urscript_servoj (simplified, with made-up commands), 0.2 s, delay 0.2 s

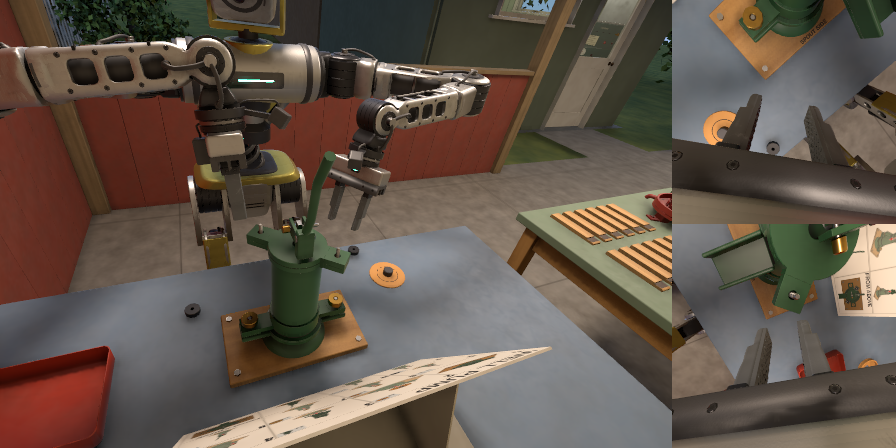R joints 98 37 -82 122 87 -92 1, 390 -86 266, 27 7 -96, 96 -11 26, 28. L joints 93 57 -96 134 81 -69 25, 350 127 182, 18 -27 -95, -81 -58 1, 46. Torso joints 398. Base. Camera 846 -137 570, -73 36 -58, 37 92 11
right: servoj([1.7047, 0.6423, -1.4377, 2.1343, 1.5099, -1.5999, 0.0203])
right: rq_move(189)
left: servoj([1.6185, 0.9894, -1.6754, 2.3415, 1.4175, -1.1971, 0.4346])
left: rq_move(149)
set_torso([0.398])
set_base([0.000, 0.000, 0.0000])

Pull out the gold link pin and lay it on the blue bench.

right: servoj([1.7925, 0.3898, -1.4511, 1.8344, 1.4782, -1.6699, -0.1238])
left: servoj([1.7538, 0.7207, -1.5813, 2.1751, 1.5242, -1.3721, 0.8770])
set_base([0.000, 0.000, -0.0001])
